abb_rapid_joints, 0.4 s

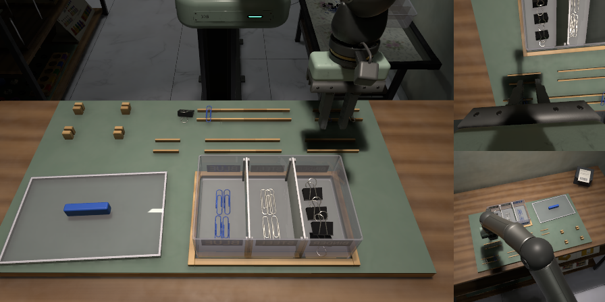R joints -22 40 1 87 -5 46 26, 604 224 100, 12 0 -99, 0 -100 0, 24. Torso joints 517. Camera 1021 41 519, -64 0 -77, 0 100 0
MoveAbsJ [-21.5,40.4,1.5,87.4,-4.6,46.1,25.6], vmax, fine, tool0;
g_MoveTo 23.9;
Set_torso [517.3];

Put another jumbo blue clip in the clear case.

MoveAbsJ [-24.6,37.2,2.9,98.9,-2.7,43.6,29.0], vmax, fine, tool0;
